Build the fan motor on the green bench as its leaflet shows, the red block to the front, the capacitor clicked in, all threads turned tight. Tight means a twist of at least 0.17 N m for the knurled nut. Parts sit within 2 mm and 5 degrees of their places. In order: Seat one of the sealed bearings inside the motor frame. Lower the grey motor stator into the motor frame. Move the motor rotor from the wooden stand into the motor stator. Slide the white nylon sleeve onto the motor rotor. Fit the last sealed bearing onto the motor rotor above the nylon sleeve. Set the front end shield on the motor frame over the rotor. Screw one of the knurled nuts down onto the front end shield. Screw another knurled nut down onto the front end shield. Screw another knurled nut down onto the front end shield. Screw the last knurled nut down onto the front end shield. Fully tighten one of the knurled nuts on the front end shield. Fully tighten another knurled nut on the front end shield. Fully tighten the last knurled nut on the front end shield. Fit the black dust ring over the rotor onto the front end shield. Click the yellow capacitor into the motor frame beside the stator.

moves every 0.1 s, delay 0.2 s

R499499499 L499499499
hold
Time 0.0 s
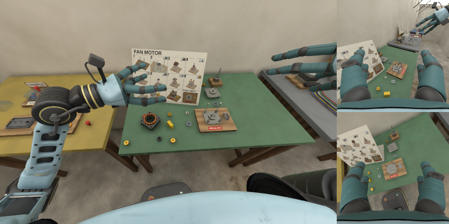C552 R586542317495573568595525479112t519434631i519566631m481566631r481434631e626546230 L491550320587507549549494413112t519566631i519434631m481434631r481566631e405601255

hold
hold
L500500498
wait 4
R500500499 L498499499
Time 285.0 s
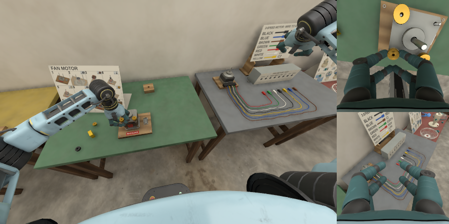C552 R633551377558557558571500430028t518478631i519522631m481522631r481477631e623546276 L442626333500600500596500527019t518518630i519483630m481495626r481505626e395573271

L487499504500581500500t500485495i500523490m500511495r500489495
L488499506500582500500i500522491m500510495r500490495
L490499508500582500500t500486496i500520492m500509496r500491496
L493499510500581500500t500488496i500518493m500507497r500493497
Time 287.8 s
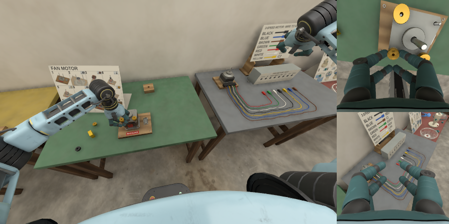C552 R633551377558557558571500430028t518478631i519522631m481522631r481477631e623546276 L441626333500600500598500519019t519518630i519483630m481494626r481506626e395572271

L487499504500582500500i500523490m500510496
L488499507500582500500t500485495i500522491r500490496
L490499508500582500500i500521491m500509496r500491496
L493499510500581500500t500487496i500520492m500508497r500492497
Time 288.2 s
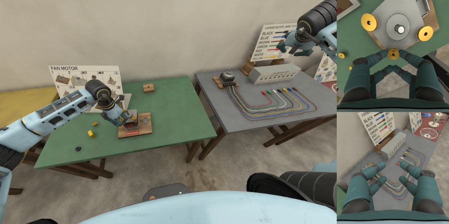C552 R633551377558557558571500430028t518478631i519522631m481522631r481477631e624546276 L438626333500600500585500448019t519518630i519483630m481494626r481506626e393570270

L495499510501575500500t500488496i500517493m500505497r500494497
L497499509501563500500t500492498i500513496m500503499r500497499
L498499503500528500500t500497499i500504498m500501499r500499499
L498499497500490500500t500501500i500499500m500499500r500501500
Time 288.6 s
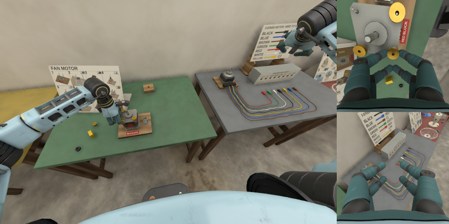C552 R633551377558557558571500430028t518478631i519522631m481522631r481477631e623546276 L436626336500600500516500401019t519518630i519483631m481494627r481506627e394568272

L499499491500456500500t500503500i500497500m500497500r500503500
L500499489500438500500t500503500i500497500m500497500r500503500
L502500489500441500500
L503500492500452500500i500499500m500494501r500507501
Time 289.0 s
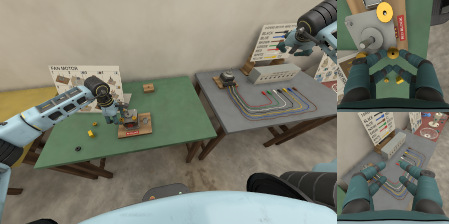C552 R633551377558557558571500430028t518478631i519522631m481522631r481477631e623546276 L435626337500600500506500400023t519520631i519481631m481492627r481508627e394567272

L503500494500463500500m500491502r500509502
L503500495500469500500i500499500m500490503r500510503
L502499495500472500500m500492503r500508503
L503499495500470500500m500494502
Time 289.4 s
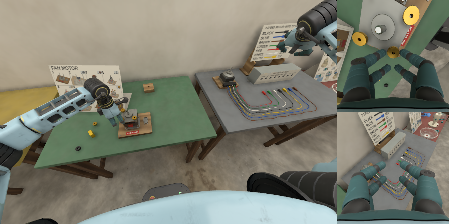C552 R633551377558557558571500430028t518478631i519522631m481522631r481477631e624546276 L437626334500600500562500422027t519522631i519479631m481486628r481515628e393569271

L505499495500457500500r500503501
L508500495500441500500
L511500496500428500500
L512500497500423500500r500501500
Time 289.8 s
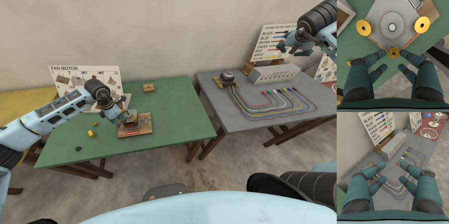C552 R633551377558557558571500430028t518478631i519522631m481522631r481477631e624546276 L438626333500600500587500450028t519522631i519478631m481479631r481521631e394570271

L511499499501430500500t499500500
L509500500501441500500
L505500500500461500500
L502500500500478500500
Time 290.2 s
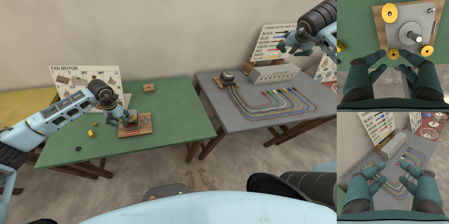C552 R633551377558557558571500430028t518478631i519522631m481522631r481477631e624546276 L441626333500600500599500517028t519522631i519478631m481478631r481522631e395572271

hold
hold
hold
hold
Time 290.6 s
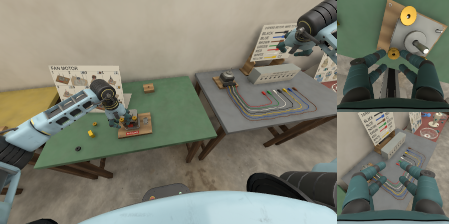C552 R633551377558557558571500430028t518478631i519522631m481522631r481477631e624546276 L442626333500600500587500549028t518522631i519478631m481478631r481522631e396573272

L499499499500501500500t500496500i500505500m500504500r500495500
L499499499500504500500
L497499498500517500500t500496500r500496500
L494500497500532500500t500494498i500510497m500510497r500490497
L491500497500551499500t500485494i500523489m500522490r500478490
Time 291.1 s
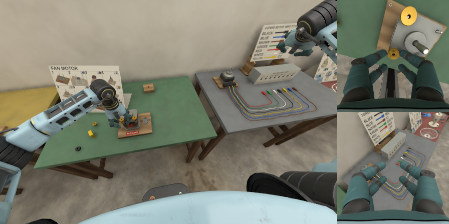C552 R633551377558557558571500430028t518478631i519522631m481522631r481477631e624546276 L443626333500600500587500549024t518520631i519481631m481481631r481519631e396573272

L488499498500566499500t500479490i500531483m500529484r500471484
L487499500501575500500t500482492i500527486m500519489r500480489
L487499502501580500500t500482493i500526488m500513494r500487493
L487499505501582500500t500484494i500523490m500510496r500489495
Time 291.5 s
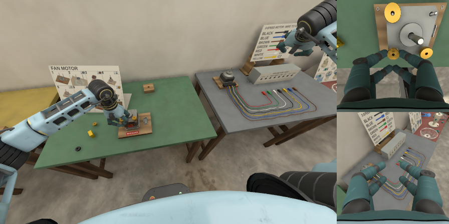C552 R633551377558557558571500430028t518478631i519522631m481522631r481477631e624546276 L441626333500600500600500506019t518518630i519483630m481494626r481505626e395572271

L489499507500582500500t500485495i500522491m500509497r500491496
L491499509500582500500t500486496i500521492m500508497r500492497
L493499510500581500500t500488496i500519492m500506497r500494497
L495499510500574500500t500489497i500516494m500503499r500496499
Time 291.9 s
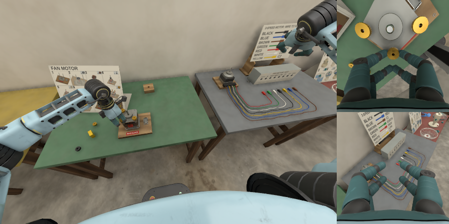C552 R633551377558557558571500430028t518478631i519522631m481522631r481477631e624546276 L437626334500600500569500428019t518518630i519483630m481494627r481505627e393569271

L497499508500560500500t500493498i500511496m500501499r500498499
L498499503501525500500t500498500i500504499m500501500r500499500
L498499496501488500500t500501500i500499500m500499500r500501500
L499499491500455500500t500503500i500497500m500498500r500503500
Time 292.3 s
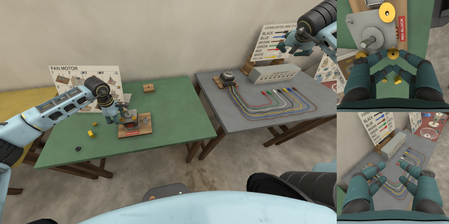C552 R633551377558557558571500430028t518478631i519522631m481522631r481477631e623546276 L436626337500600500496500400020t519518631i519483631m481494627r481506627e394567273

L501500488500434500500t500504500i500496500m500497500r500504500
L504500487500424499500m500497500
L507500488500420500500t500500499i500499500m500493501r500507501
L509499490500419500500t500499500i500499500m500491502r500509502
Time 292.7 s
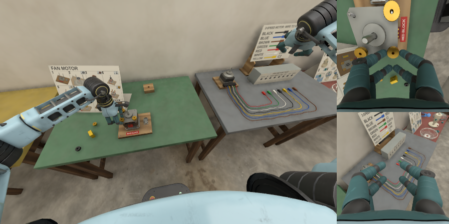C552 R633551377558557558571500430028t518478631i519522631m481522631r481477631e624546276 L436626336500600500524500403025t519521631i519480631m481492627r481509628e394568272

L511500492500418500500t500499500m500491503r500509503
L512500495500418500500m500492503r500507503
L512500497500419500500t500496500i500505500m500499502r500501502
L511499499500424500500t500493497i500512496m500509497r500490497
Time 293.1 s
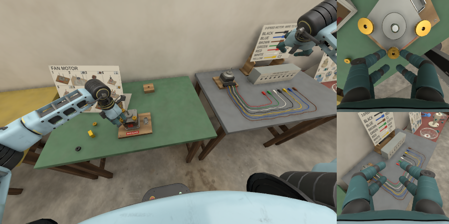C552 R633551377558557558571500430028t518478631i519522631m481522631r481477631e624546276 L439626333500600500594500465028t519522631i519478631m481483629r481518630e394571271

L509499500500436500500t500499500i500504500m500502500r500498500
L503500500500471500500t500492497i500513495m500512495r500487495
L497499498500510500500t500483494i500524489m500521490r500479490
L492500497501544500500t500477489i500532482m500529483r500471483
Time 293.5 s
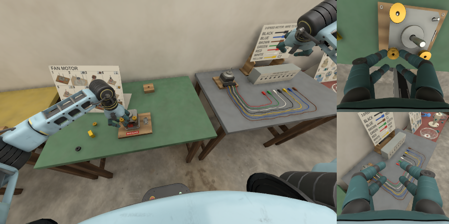C552 R633551377558557558571500430028t518478631i519522631m481522631r481477631e624546276 L442626333500600500594500534021t519519630i519482630m481486629r481514629e395573272

L489499497501565500500t500479491i500529484m500520489r500480488
L487499499500576500500t500481492i500527486m500515492r500484491
L486499502500580500500t500483494i500525489m500512494r500487494
L487499504500581500500t500485495i500523490m500511495r500489495
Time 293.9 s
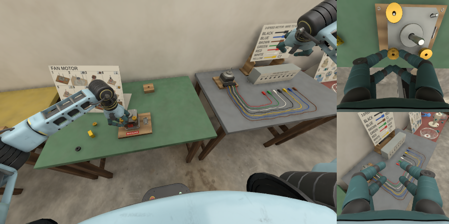C552 R633551377558557558571500430028t518478631i519522631m481522631r481477631e623546276 L440626332500600500600500499018t519518630i519483630m481495626r481505626e394571271

L488499507500582500500t500486495i500521491m500509496r500491496
L491499509500582500500t500487496i500518493m500507497r500493497
L493499510500581500500t499489497i500516494m500505498r500495498
L495499510500576500500t499490497i500514495m500503499r500497499
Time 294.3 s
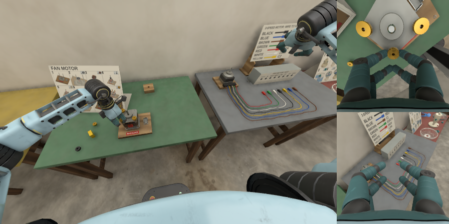C552 R633551377558557558571500430028t518478631i519522631m481522631r481477631e624546276 L437626334500600500572500430019t519518630i519483630m481494627r481505627e393569271

L497499508500563500500t500493498i500510497m500502500r500498499
L498499503500528500500t500498499i500504499m500501500r500499500
L498499497500490500500t500501500i500499500m500499500r500501500
L499500491501456500500t500503500i500497500m500497500r500503500
